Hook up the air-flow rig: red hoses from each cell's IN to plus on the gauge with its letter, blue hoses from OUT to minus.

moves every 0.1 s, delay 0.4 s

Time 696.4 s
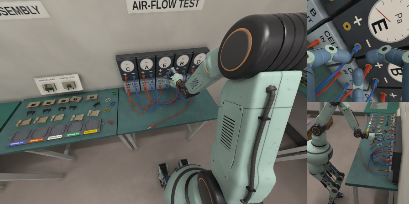C554 R530619398470537588575452546027t500479633i518511632m481511632e548522300 E490554

R491512470496483493500
R491512471496482493500
R491510473497482494500
R492510473497482494500
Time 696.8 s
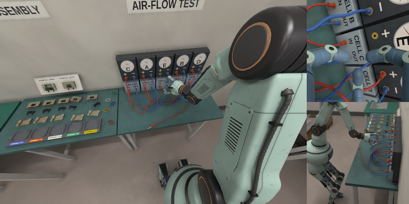C554 R525625383454547575555448566027t500479633i518511632m481511632e551519296 E490554

R492510473497482493500
R492510474497482493500
R492510475497482494500
R493509476497482494500
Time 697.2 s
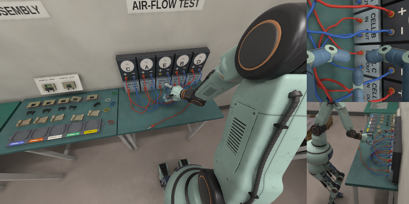C554 R521630370442555559531447579027t500479633i518511632m481511632e552518295 E490554

R493509476498482494500
R492509477498483495500
R491509476498482494500
R492509477498482494500
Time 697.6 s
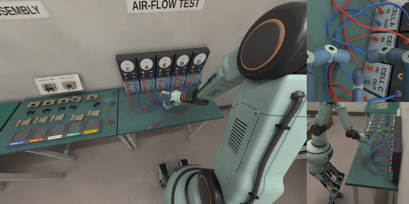C554 R518634359434564541503449586027t500479633i518511632m481511632e553517294 E490554

R492509477498481495500
R492510477498482495500
R492510477498482495500
R492511477498482495500
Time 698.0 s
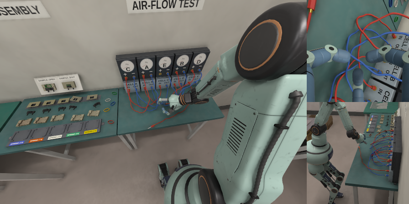C554 R514638348432571521476452584027t500479633i518511632m481511632e552517294 E490554

R492513477497482495500
R491516477497482495500
R491518480496483496500
R492521485496485497500
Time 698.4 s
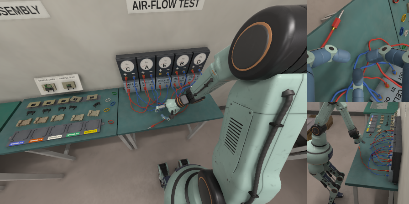C554 R511643338435576501451457576027t500479633i518511632m481511632e550518296 E490554

R493523490496487497500
R495523494496491498500
R497520498497496499500
R498512499
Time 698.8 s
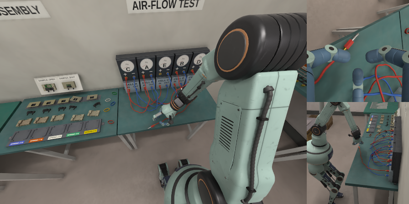C554 R507650328442580482430464562027t500479633i518511632m481511632e546522300 E490554

hold
R500500499500500500500
hold
R499501501
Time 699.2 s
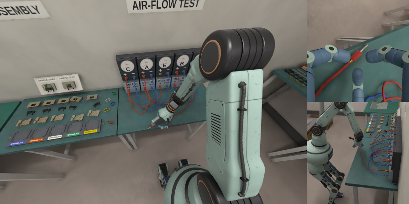C554 R505659326447580471423469556027t500479633i518511632m481511632e543529309 E490554

R495504502t500503498i497498498m503498498
R490508503501499500500t500501500i500499500m500499500
R488512504t500502499i497498499m503498499
R489514504501500500500t500502499i496498498m504498498
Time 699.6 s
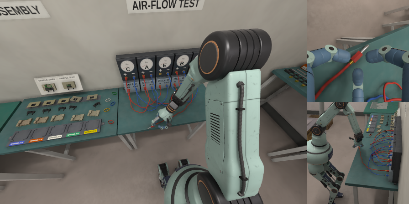C554 R505660326447580471423469556027t500479633i518511632m481511632e543530309 E490554

R492515503t500503499i496498498m504498498
R496514501499500500500t500500501i500500501m500500501
R499512501i502501502m498501502
R500510500499500500500
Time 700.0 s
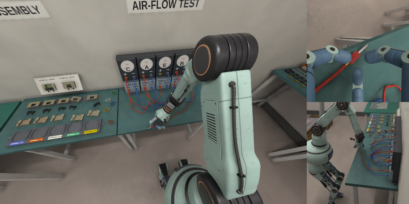C554 R501664327447580471422468555023t500480632i517509632m483510632e540533312 E490554

R500506500i502501501
hold
Rt500504501i496498501m502497502
Ri496498500
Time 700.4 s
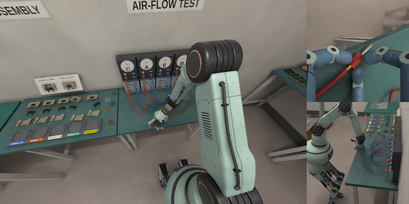C554 R499669328447580471422469555020t500481632i515509632m485509632e538538316 E490554

Rt500504501i496497500m502497501
R499503498t500499500i495497499m503496500
Rm499499500
Rt500500499i499500500m499498500
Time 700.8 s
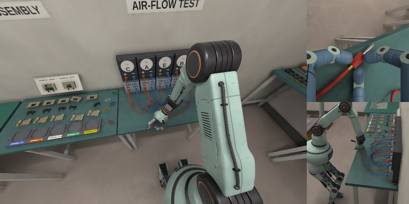C554 R500670328447580471423469555018t500484632i515509633m486510632e538538316 E490554

Rt500503499i498499498m502497498
Rt500504498i496498497m504496497
hold
hold
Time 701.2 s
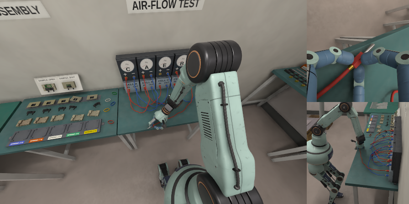C554 R500670328447580471423469555014t500484632i512507632m488509633e538538316 E490554

Ri498499500
hold
R499501498
R499498498
R500494499
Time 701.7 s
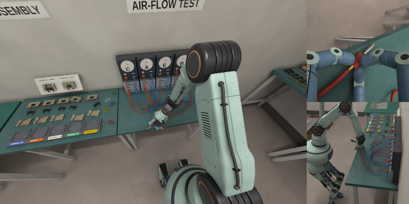C554 R500670328447580471423469555011t500486632i510506630m488509632e538538316 E490554

R500489499i500501501
R500489500t500502499i501501501m502496498
R500494500
hold
hold
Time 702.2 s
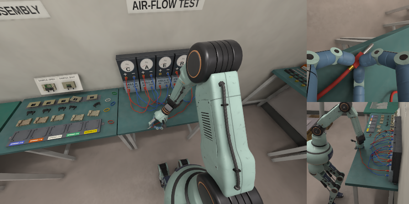C554 R500669327447580471422469555010t500486632i509505631m488509632e538538316 E490554

R504493502501502500500i499500500m504496497
R508485504503505500500
R510483506504509501500t500503498i498499499m505495496
R509484507503513501500t500504498i498498499m506495496
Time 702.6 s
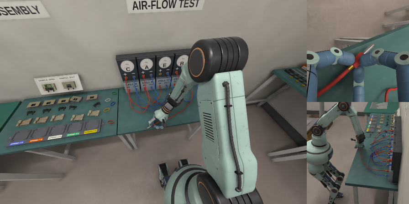C554 R499666327447580471422469555011t500486632i510506631m488509632e539535314 E490554

R508485509504516501500t500505497i497498498m507494495
R507486510505517502500
R506487511505518502500i498499499
R505487512505518501500
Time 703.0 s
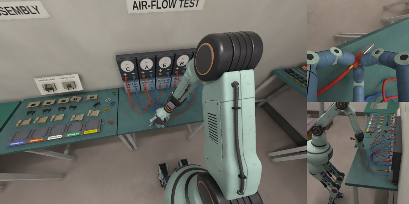C554 R502661329445580477427467560011t500486632i510506631m488509632e541531310 E490554

R505488513506518500500
R505488514506519499500i500500501m506494494
R504489514505518499500
R504489514505518499500
